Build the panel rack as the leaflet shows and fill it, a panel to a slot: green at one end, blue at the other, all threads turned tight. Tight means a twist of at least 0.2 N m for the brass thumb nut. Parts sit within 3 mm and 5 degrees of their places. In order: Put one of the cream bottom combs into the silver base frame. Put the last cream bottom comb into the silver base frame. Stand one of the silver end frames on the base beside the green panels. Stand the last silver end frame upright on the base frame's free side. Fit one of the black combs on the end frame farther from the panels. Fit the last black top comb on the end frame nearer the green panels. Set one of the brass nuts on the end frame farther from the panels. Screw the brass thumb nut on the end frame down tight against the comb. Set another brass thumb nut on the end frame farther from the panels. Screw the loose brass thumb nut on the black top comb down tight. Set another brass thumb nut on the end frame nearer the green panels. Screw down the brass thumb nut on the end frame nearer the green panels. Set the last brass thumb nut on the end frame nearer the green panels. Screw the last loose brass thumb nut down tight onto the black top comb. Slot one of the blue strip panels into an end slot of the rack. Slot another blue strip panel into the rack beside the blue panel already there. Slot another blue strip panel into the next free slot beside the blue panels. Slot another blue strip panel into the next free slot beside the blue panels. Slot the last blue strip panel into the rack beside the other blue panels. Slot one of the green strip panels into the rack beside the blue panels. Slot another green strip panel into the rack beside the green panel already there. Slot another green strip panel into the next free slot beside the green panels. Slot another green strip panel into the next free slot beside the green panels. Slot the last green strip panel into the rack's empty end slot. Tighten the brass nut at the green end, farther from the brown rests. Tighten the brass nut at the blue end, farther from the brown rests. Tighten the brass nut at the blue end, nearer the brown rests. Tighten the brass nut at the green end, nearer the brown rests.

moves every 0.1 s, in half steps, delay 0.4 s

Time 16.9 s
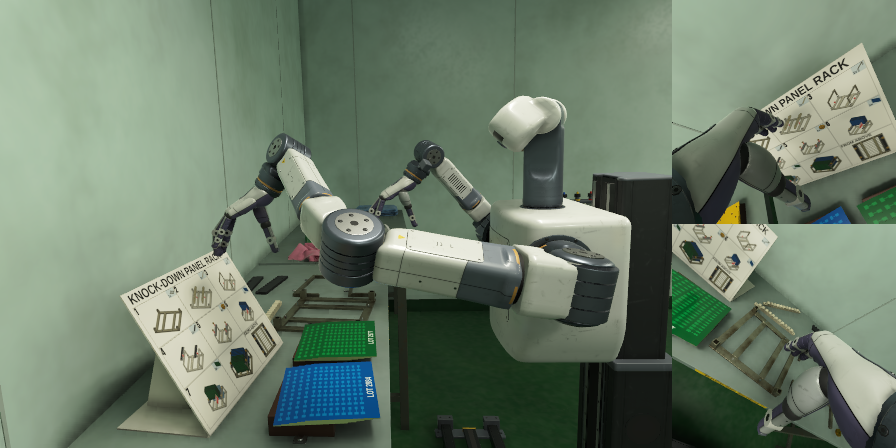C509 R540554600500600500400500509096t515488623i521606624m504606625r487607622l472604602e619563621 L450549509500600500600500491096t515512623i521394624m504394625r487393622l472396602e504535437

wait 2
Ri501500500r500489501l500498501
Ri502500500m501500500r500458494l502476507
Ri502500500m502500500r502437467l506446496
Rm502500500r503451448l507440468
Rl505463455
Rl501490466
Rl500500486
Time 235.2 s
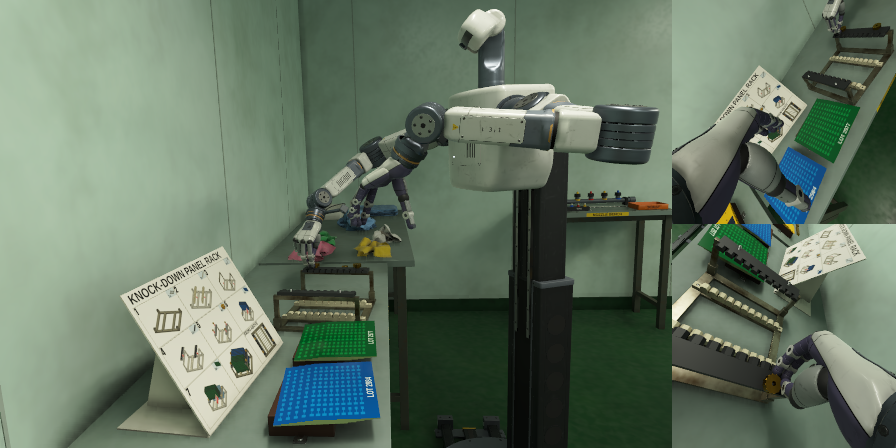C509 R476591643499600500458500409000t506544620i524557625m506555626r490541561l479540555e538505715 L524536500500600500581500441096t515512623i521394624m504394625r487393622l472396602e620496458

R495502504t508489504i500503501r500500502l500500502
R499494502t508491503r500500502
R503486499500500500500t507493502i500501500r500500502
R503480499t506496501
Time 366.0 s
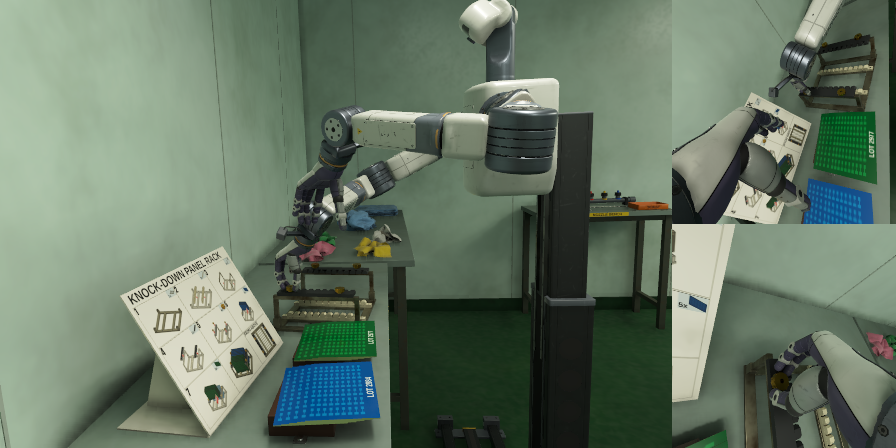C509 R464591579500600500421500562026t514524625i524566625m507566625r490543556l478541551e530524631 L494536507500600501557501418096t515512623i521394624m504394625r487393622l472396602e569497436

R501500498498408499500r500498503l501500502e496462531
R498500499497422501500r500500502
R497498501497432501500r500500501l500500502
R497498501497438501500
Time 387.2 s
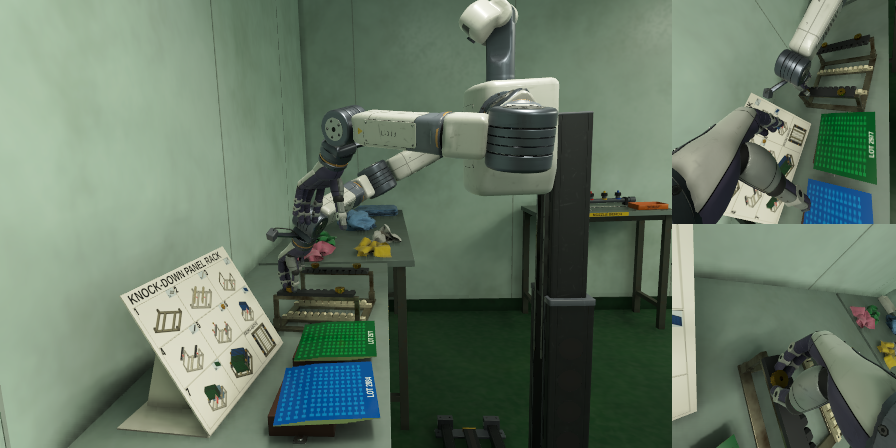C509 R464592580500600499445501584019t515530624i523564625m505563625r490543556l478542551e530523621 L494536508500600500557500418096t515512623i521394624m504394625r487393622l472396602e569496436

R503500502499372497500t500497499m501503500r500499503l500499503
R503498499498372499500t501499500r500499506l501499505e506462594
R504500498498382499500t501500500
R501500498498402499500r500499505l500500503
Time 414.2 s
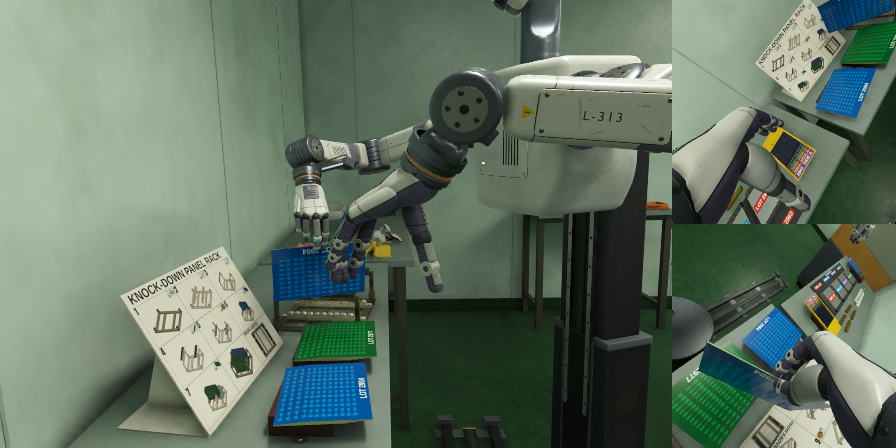C509 R488551528499599514508514401000t514540624i524551625m506552625r490543556l478542550e529504612 L515536395500600501581501442096t515512623i521394624m504394625r487393622l472396602e610497353

R480500632493584507500
R480502632494584508500
R481502630496584509500e564448505
R480502629497584508500
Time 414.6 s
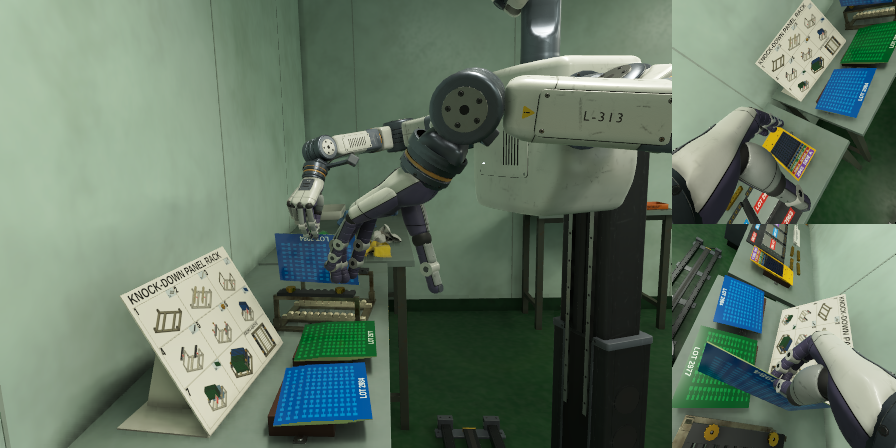C509 R483550554504600506451507413000t514540624i524551625m506552625r490543556l478542550e552489627 L515536395500600501581501442096t515512623i521394624m504394625r487393622l472396602e610497353

R481502627499584509500
R481504627500582510500
R483510607500570510500
R486520578501550506500
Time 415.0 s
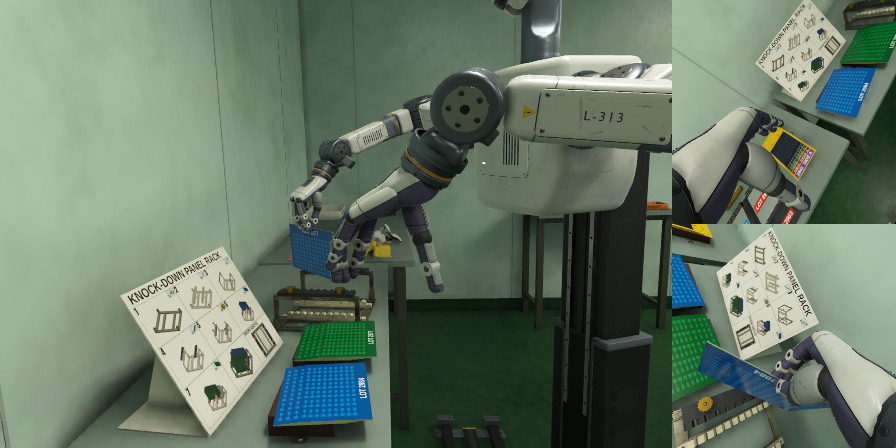C509 R479550581501600500411501455000t514540624i524551625m506552625r490543556l478542550e568474630 L515536395500600501581500442096t515512623i521394624m504394625r487393622l472396602e610497353

R490522544502530504500
R495514518502514501500
hold
hold
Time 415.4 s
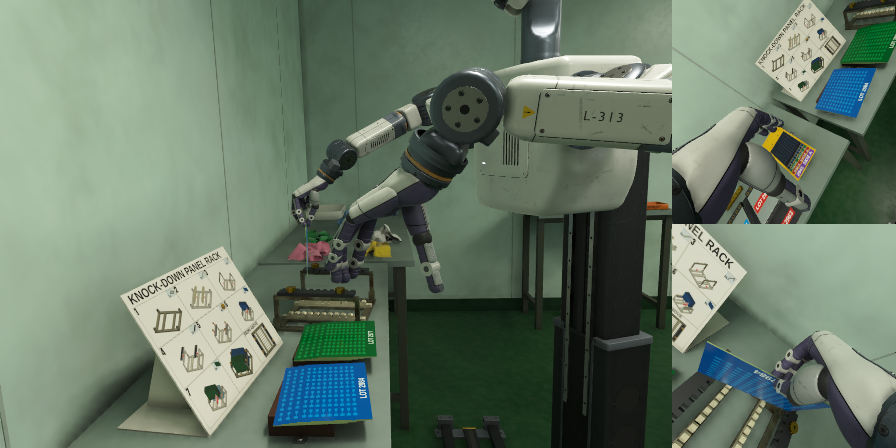C509 R475551606494600500400494508000t514540624i524551625m506552625r490543556l478542550e574471630 L515536395500600500581500442096t515512623i521394624m504394625r487393622l472396602e610497353

hold
hold
R480510501499506497500
R462520506498510496500
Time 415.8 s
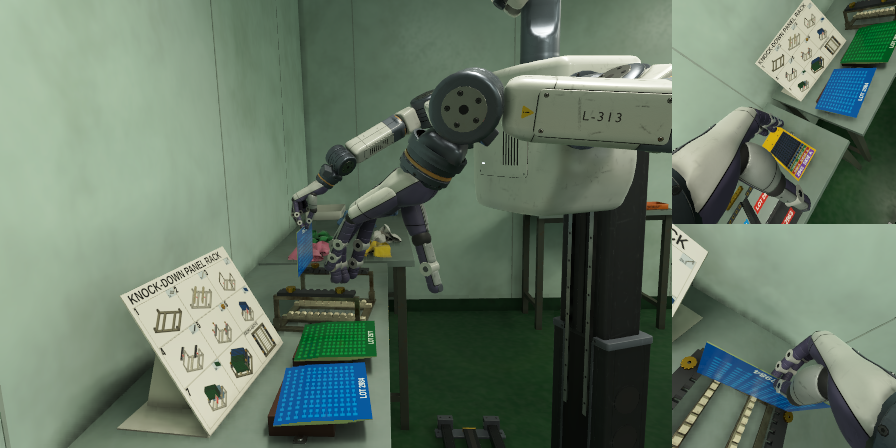C509 R474554612493600501403493522000t514540624i524551625m506552625r490543556l478542550e573472630 L515536395500600500581500442096t515512623i521394624m504394625r487393622l472396602e610497353

R460530509492510497500
R469530513489508498500t504521491i497490496m499492496
R484520509493506500500
hold
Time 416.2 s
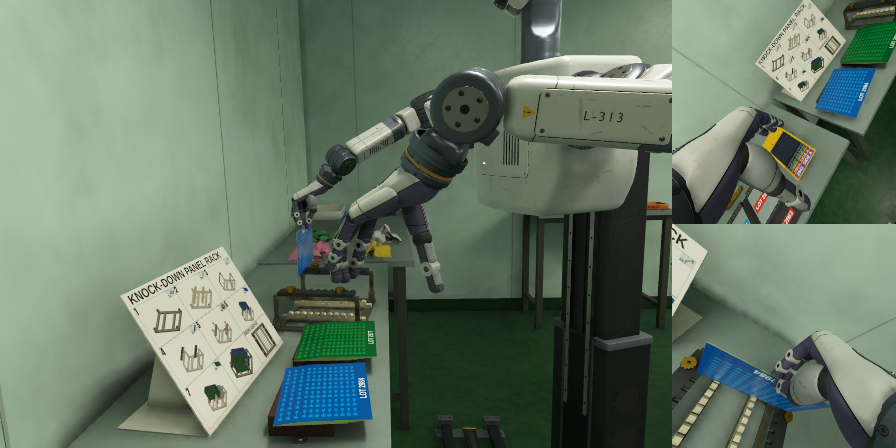C509 R473554612494600501403493523000t514540624i524551625m506552625r490543556l478542550e571473630 L515536395500600500581500442096t515512623i521394624m504394625r487393622l472396602e610497353

hold
R501498498500500500500
hold
hold
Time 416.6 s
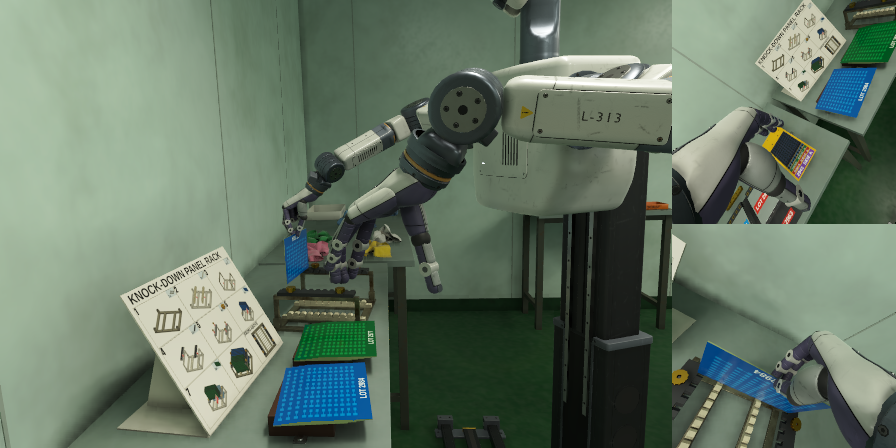C509 R466560613496600496404497529000t514540624i523551626m506552625r490543556l478542550e565478630 L515536395500600500581500442096t515512623i521394624m504394625r487393622l472396602e610497353

R499504502497498501500
R501508503496496502500
R501514503
R502514501
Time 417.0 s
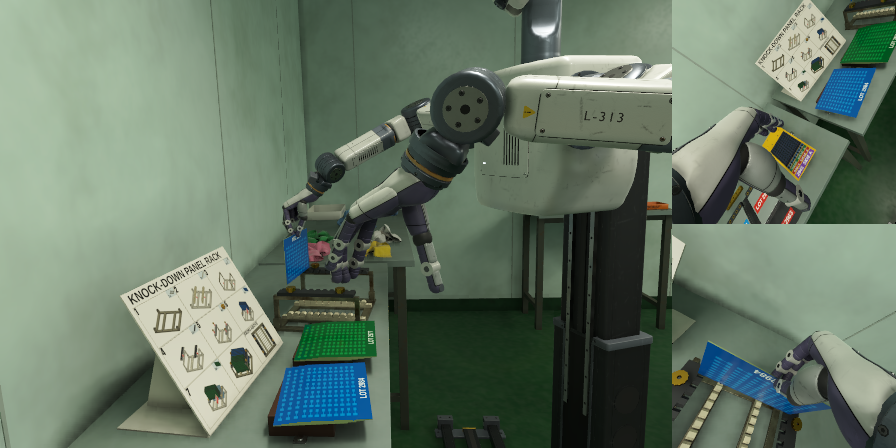C509 R467560613495600496404497529000t514540624i523551626m506552625r490543556l478542550e565478630 L515536395500600500581500442096t515512623i521394624m504394625r487393622l472396602e610497353

R501510503
R501506506
R500506500503500499500
R500508493506500499500
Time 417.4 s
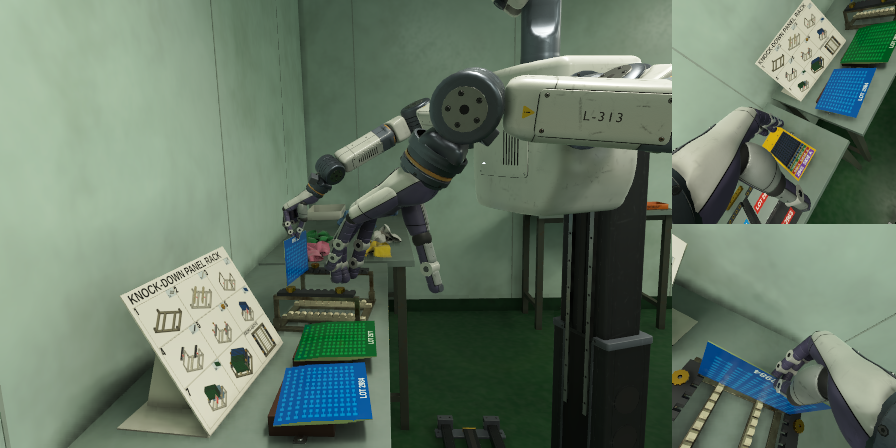C509 R467561613494600494404496527000t514540624i523551626m506552625r490543556l478542550e565479630 L515536395500600500581500442096t515512623i521394624m504394625r487393622l472396602e610497353

R501506491506500499500
R503504492506500499500
hold
hold
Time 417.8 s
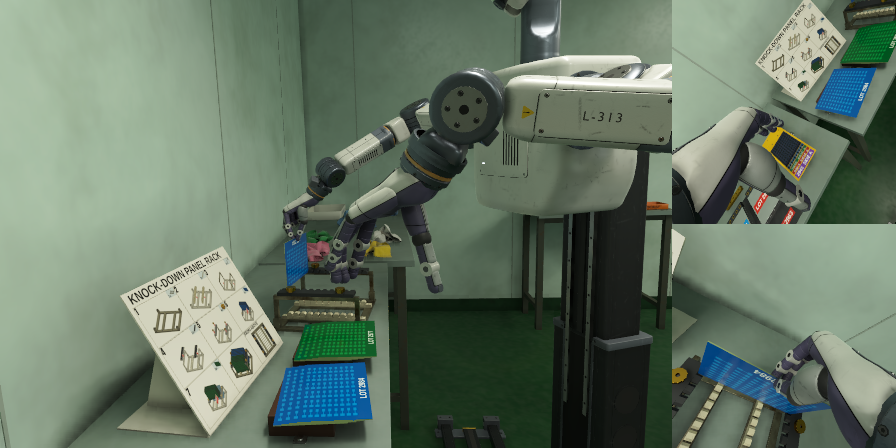C509 R467563614494600495404496527000t514540624i523551626m506552625r490543556l478542550e565479630 L515536395500600500581500442096t515512623i521394624m504394625r487393622l472396602e610497353

R500500500
hold
hold
hold
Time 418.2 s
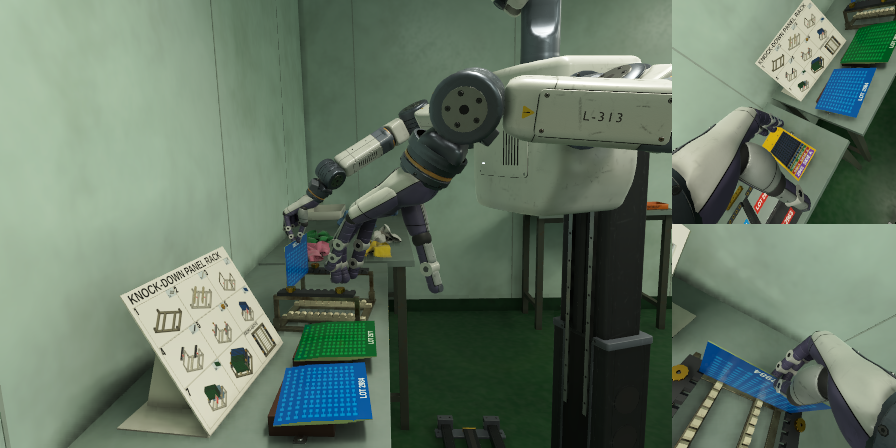C509 R467564613495600498404496527000t514540624i523551626m506552625r490543556l478542550e564480630 L515536395500600500581500442096t515512623i521394624m504394625r487393622l472396602e610497353

hold
hold
Rt503521491
hold
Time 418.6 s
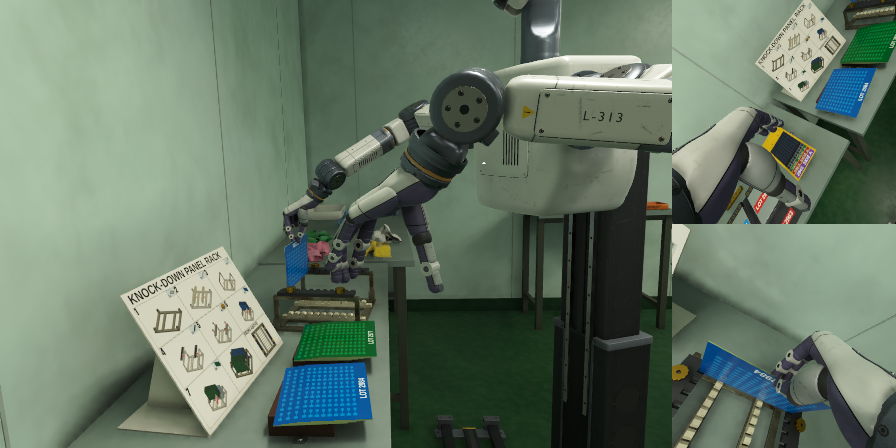C509 R467564613495600498404496527000t514540624i523551626m506552625r490543556l478542550e564480630 L515536395500600500581500442096t515512623i521394624m504394625r487393622l472396602e610497353

R501512498
R499534497501500498500
R499556497
R498570499
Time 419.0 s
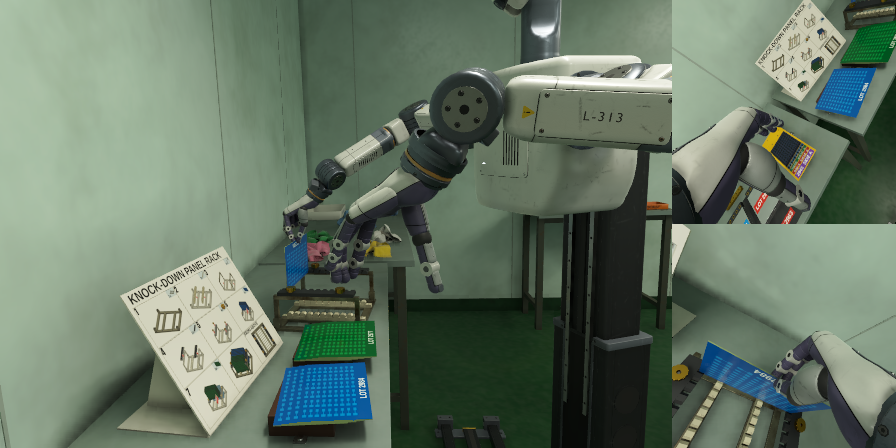C509 R467564613495600498404496527000t514540624i523551626m506552625r490543556l478542550e564480630 L515536395500600500581500442096t515512623i521394624m504394625r487393622l472396602e610497353

R500572500
R500560500
R502544501
R503534499
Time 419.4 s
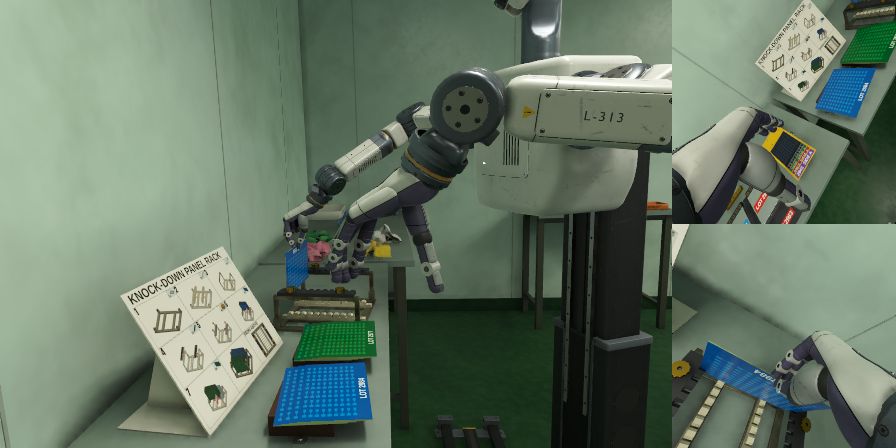C509 R467570612496600499404496527000t514540624i523551626m506552625r490543556l478542550e561482629 L515536395500600500581500442096t515512623i521394624m504394625r487393622l472396602e610497353

R501522498
R500510500
hold
hold
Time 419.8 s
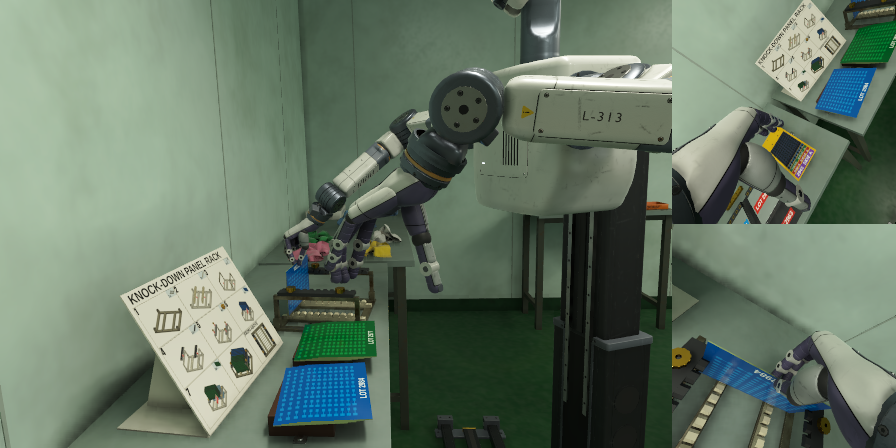C509 R467583612496600499404496527000t514540624i523551626m506552625r490543556l478542550e557487628 L515536395500600500581500442096t515512623i521394624m504394625r487393622l472396602e610497353

hold
R501498498
Rt502516494i499492497m500494498
Rt501505498i500497499m500498499
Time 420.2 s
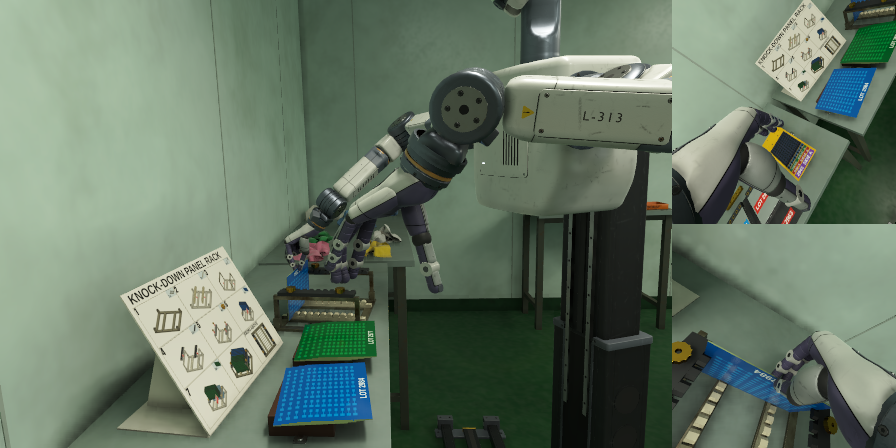C509 R467586612496600499404496527000t514540624i523551626m506552625r490543556l478542550e555489628 L515536395500600500581500442096t515512623i521394624m504394625r487393622l472396602e610497353

R500500500t500499500i499501500m500501500
Rt500497500i500503500m500503500
Rt500496500i499506500m500505500
Rt500494500i500509500m500506500r500498504l500499503
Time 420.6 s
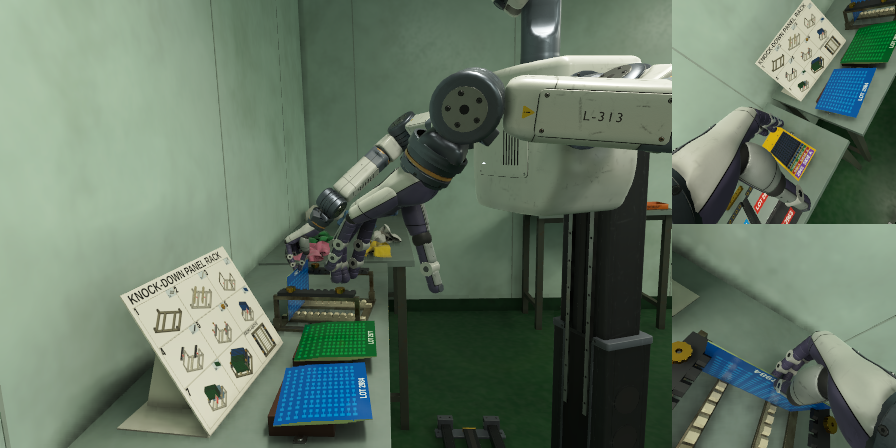C509 R467586612496600499404496527000t514540624i524551626m506552625r490543556l478542550e556489628 L515536395500600500581500442096t515512623i521394624m504394625r487393622l472396602e610497353

Rt501497500i500506500m500504500
Rr500498507l501498506
R500496500r500500504l501499503
R502474497501498498500r500500504l501498503
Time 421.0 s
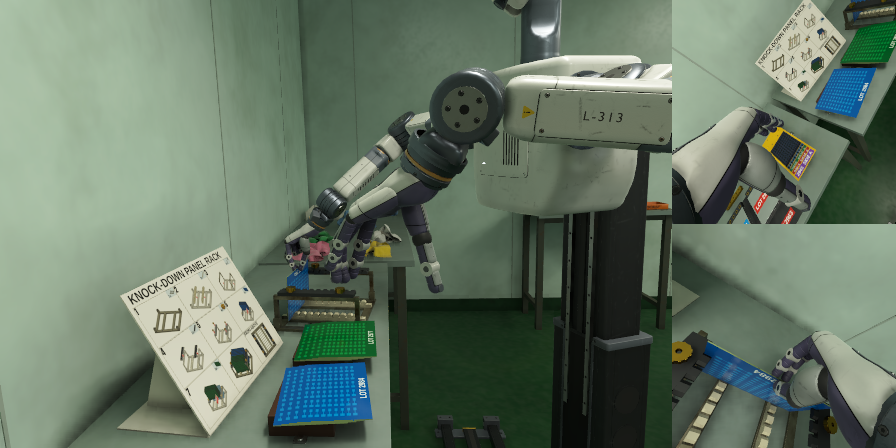C509 R467586612496600499404496527003t514537624i524554626m506556625r490543556l478542550e555489628 L515536395500600500581500442096t515512623i521394624m504394625r487393622l472396602e610497353

R507450490499492497500l501499503
R517448458498470492500r500500502
R529464423497446486500r500500502
R534480397499430480500l500501501
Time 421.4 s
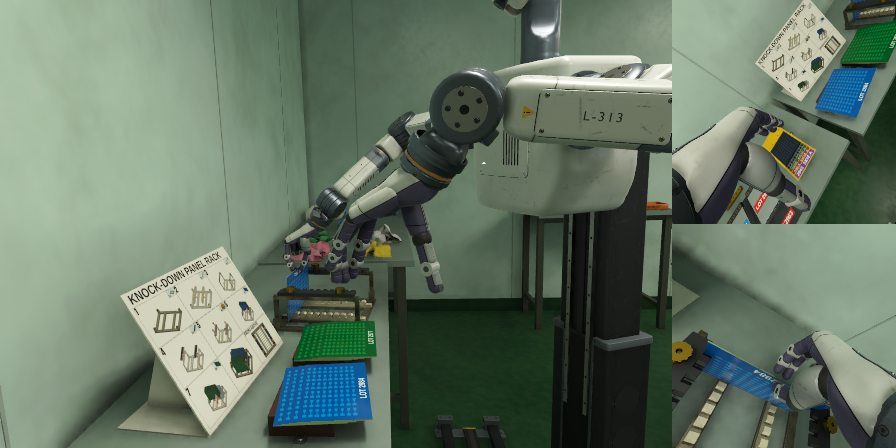C509 R467586612496600499404496527011t515534624i524560626m506560625r490541562l478540556e556489628 L515536395500600500581500442096t515512623i521394624m504394625r487393622l472396602e610497353

R534488390502426479500r500499501
R533492384505422479500
R535492386506420480500
R537494385508420481500
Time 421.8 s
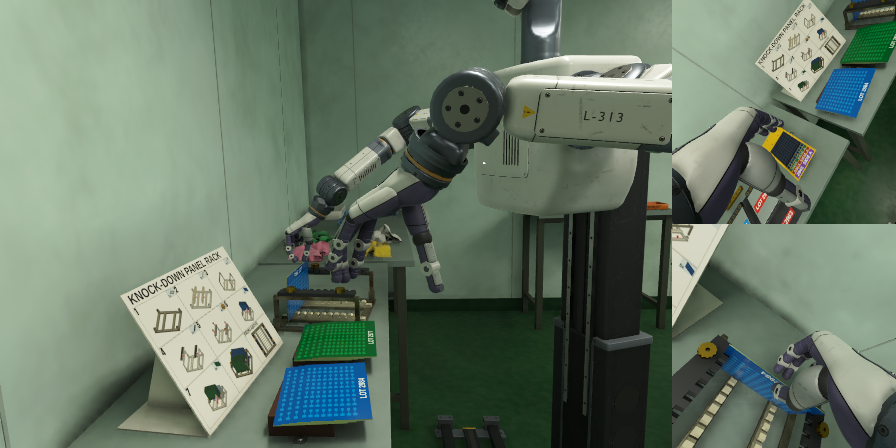C509 R470577604502600498400502508011t515534624i524560626m506560625r490541565l479538559e559484629 L515536395500600500581500442096t515512623i521394624m504394625r487393622l472396602e610497353

R538498383512422482500i500499500
R538504383516422484500e436548473
R537508385516422487500e428550463
R537514385517422490500
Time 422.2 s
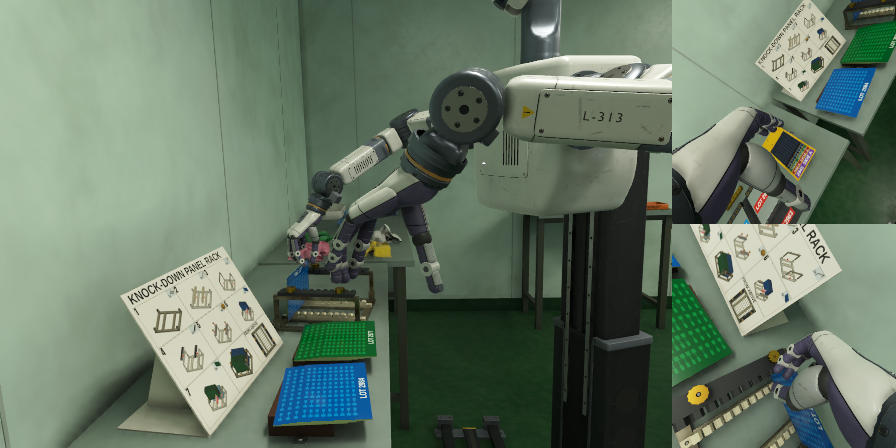C509 R478575582515599506411516458011t515534624i524560626m506560625r490540566l479539559e556487628 L515536395500600500581500442096t515512623i521394624m504394625r487393622l472396602e610497353

R541522387518424491500
R542524388521424495500
R543524387521422497500
R543524387522422500500
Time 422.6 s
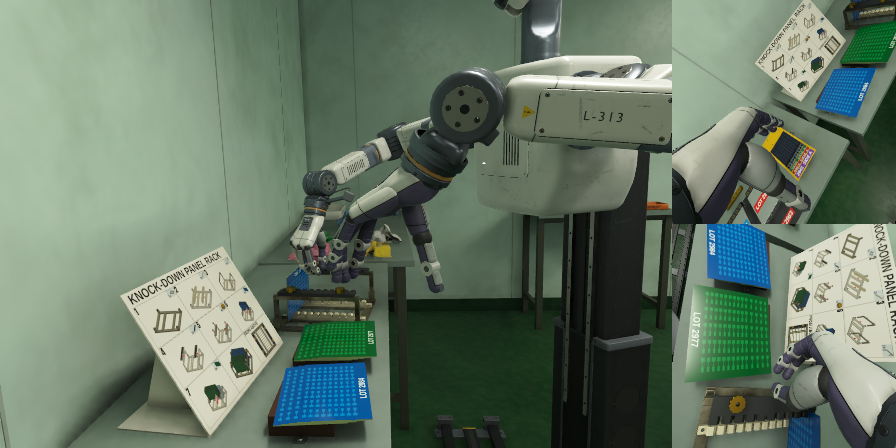C509 R486575560517595525448530420010t515534624i524559626m506560625r490540566l479539559e544497623 L515536395500600500581500442096t515512623i521394624m504394625r487393622l472396602e610497353

R545524388521424502500e420548397
R545524388519424504500
R544524392519424508500
R546526393517422511500
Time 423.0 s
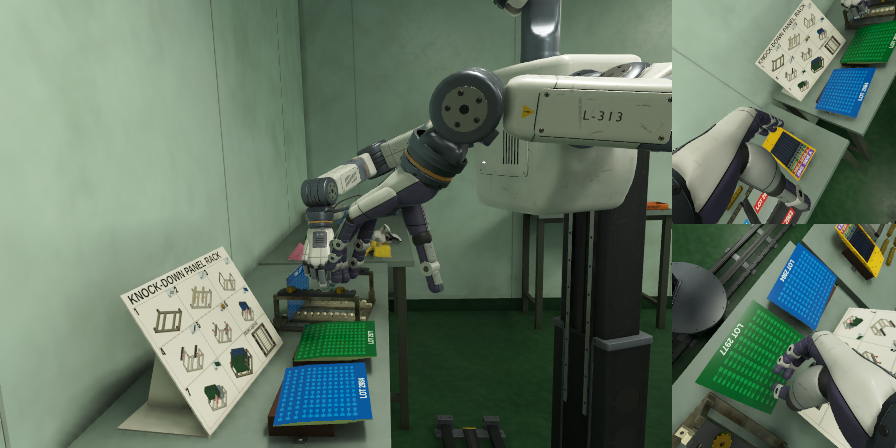C509 R494579538502590544496544410010t515534624i524559626m506560625r490540566l479539559e528510609 L515536395500600500581500442096t515512623i521394624m504394625r487393622l472396602e610496353

R546524393515424513500
R546524393514424515500
R545526395512422518500
R544526400509424518500
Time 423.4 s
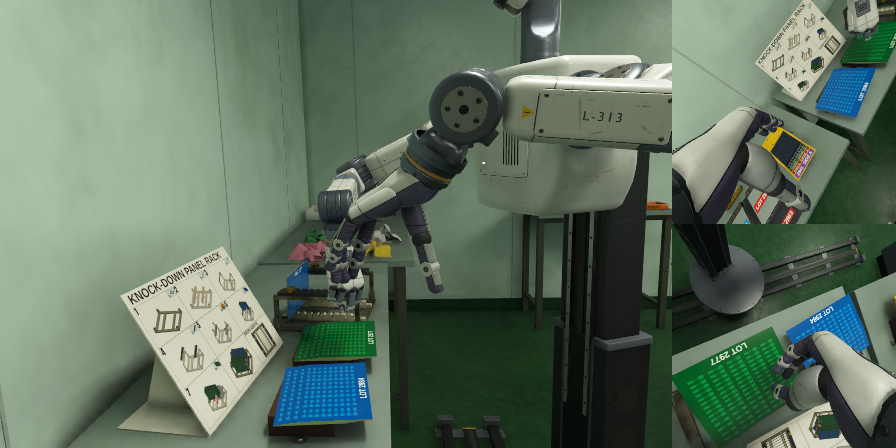C509 R502584516474582550540557428010t515534624i524559626m506560625r490540566l479539559e513519587 L515536395500600500581500442096t515512623i521394624m504394625r487393622l472396602e610497353

R543528401507424522500e492510383
R541540412508432534500
R537556428506444548500
R528576456505466557500
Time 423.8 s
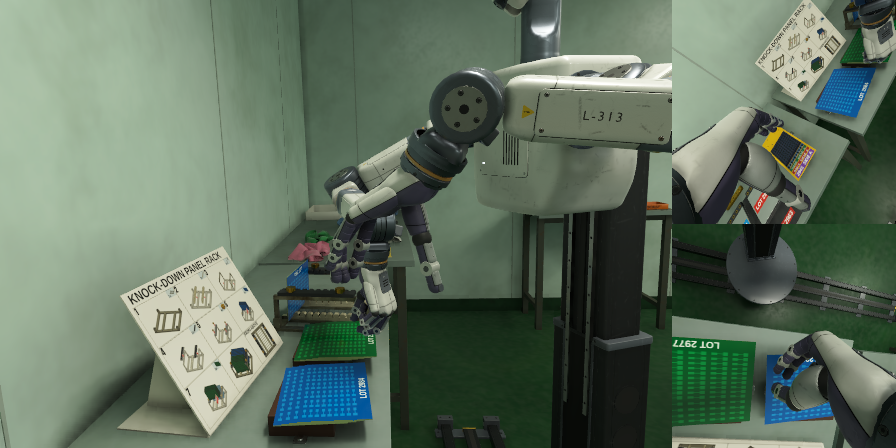C509 R510589494441573535563568463010t515534624i524559626m506560625r490540566l479539559e506525562 L515536395500600500581500442096t515512623i521394624m504394625r487393622l472396602e610497353

R515586481501486559500
R504580498498498545500e553562461
R501566503498500528500e547556491
R497538505499500512500e528534505
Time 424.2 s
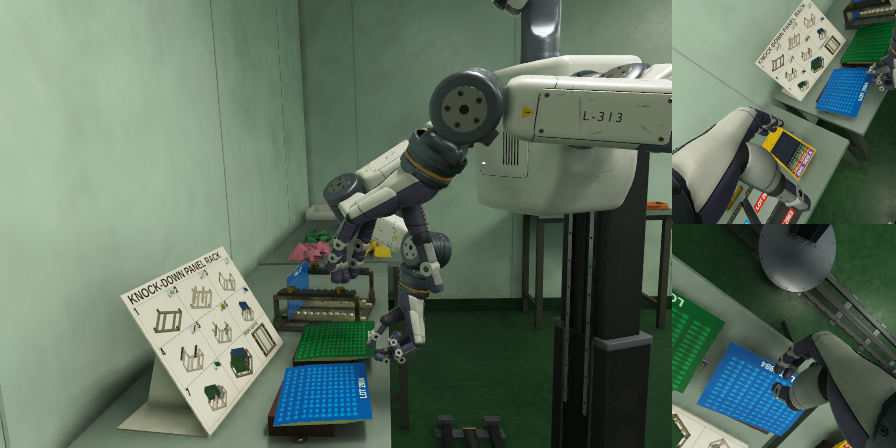C509 R517596475416555506555584497010t515534624i524559626m506560625r490540566l479539559e507529539 L515536395500600500581500442096t515512623i521394624m504394625r487393622l472396602e610497353

R498518503
hold
hold
hold
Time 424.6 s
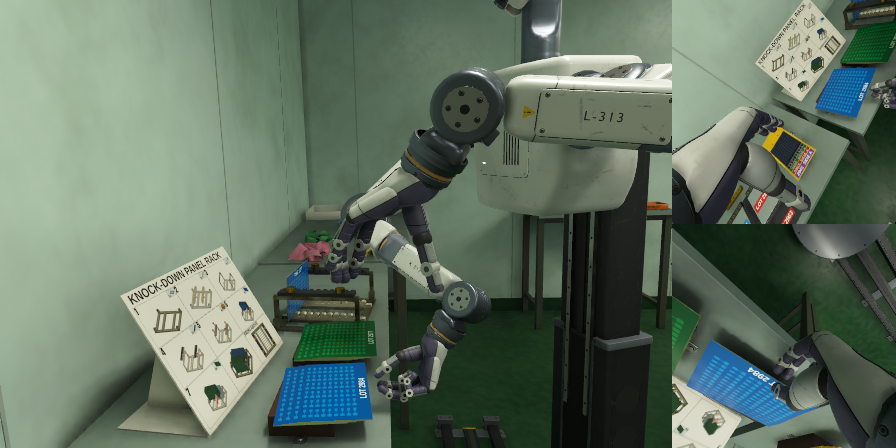C509 R518610472403526500526597500010t515534624i524559626m506560625r490540566l479539559e517540529 L515536395500600500581500442096t515512623i521394624m504394625r487393622l472396602e610497353

R487500501t500496500i500504500m500504500e501506516
R474502502e505510525
R466504504e500506524
R470502501
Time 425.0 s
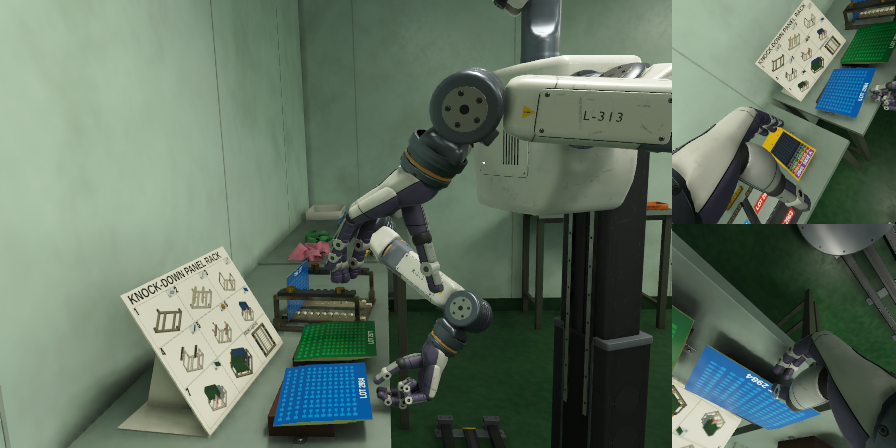C509 R518612472403524500524597500010t515534624i524559626m506560625r490540566l479539559e518542530 L515536395500600500581500442096t515512623i521394624m504394625r487393622l472396602e610496353

R483500500
R494498498
hold
R500500500
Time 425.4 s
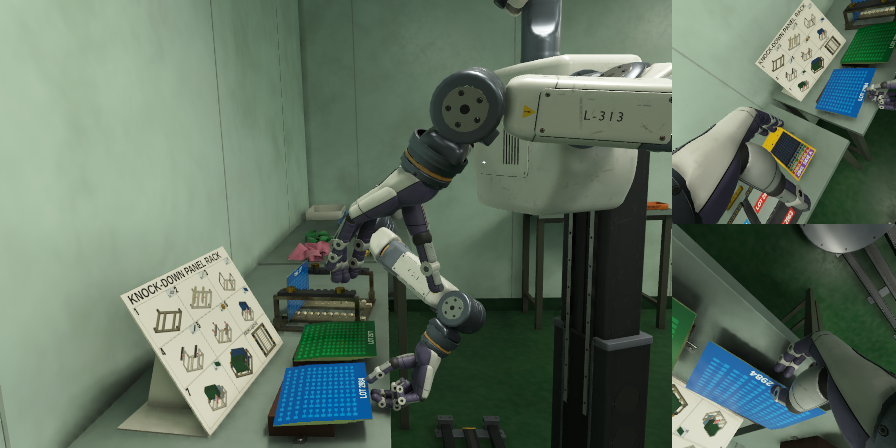C509 R513613473403524500524597500018t515530624i524563626m506563625r490540566l479539559e519543533 L515536395500600500581500442096t515512623i521394624m504394625r487393622l472396602e610496353

hold
Rt500504500i500494499m500495500
hold
Rt500504500i500495500m500495500
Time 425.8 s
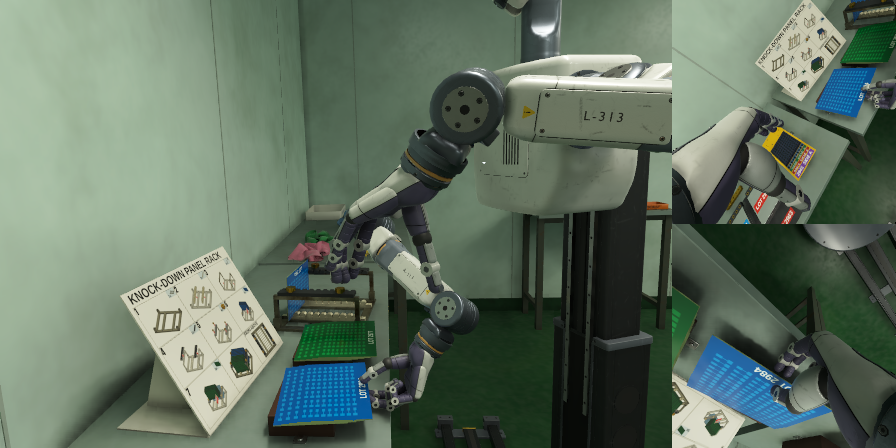C509 R511613473403524500524597500018t515530624i524563626m506563625r490540566l479539559e518543534 L515536395500600500581500442096t515512623i521394624m504394625r487393622l472396602e610496353

Rt500504500i500496500m500495500
Ri500496500m500495500
Rt500504500i500495500m500495500
Rt500504500i500496500m500495500
Rt500504500i500496500
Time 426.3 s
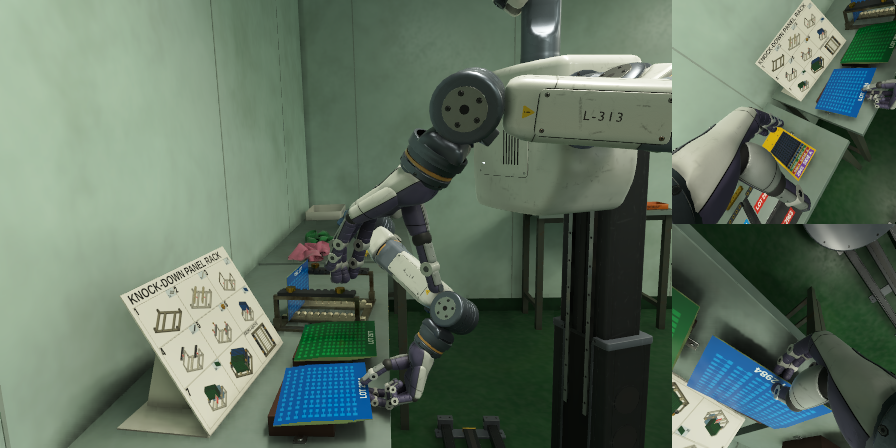C509 R511613473403524500524597500009t515534624i524558625m506559625r490540566l479539559e518543534 L515536395500600500581500442096t515512623i521394624m504394625r487393622l472396602e610496353

R498486499500500490500t500500499i500499500m500499500
R496460499500500476500t501508497i499496498m500496497r500500499l500500499
R487434501499500458500t502516494i498492496m499493495r500500497l500500497
R480422501500500447500t502521492i497490496m499491495
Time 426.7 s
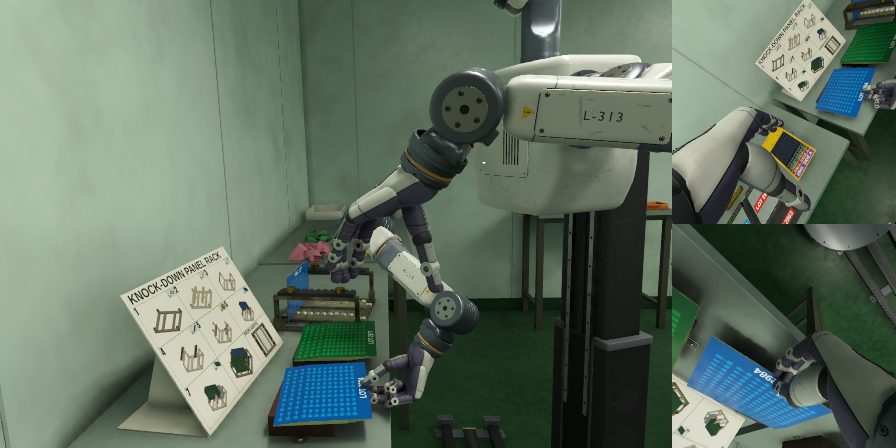C509 R511613473403524500524597500000t515538624i524553626m506553626r490540566l479539559e518543534 L515536395500600500581500442096t515512623i521394624m504394625r487393622l472396602e610496353

R468420500500502440500t502519492m499491495r500500497l501500497
R461422500501502438500r500500497
R454426500500500437500r500500497l501501498
R448430498500500437500r500500497l500501498
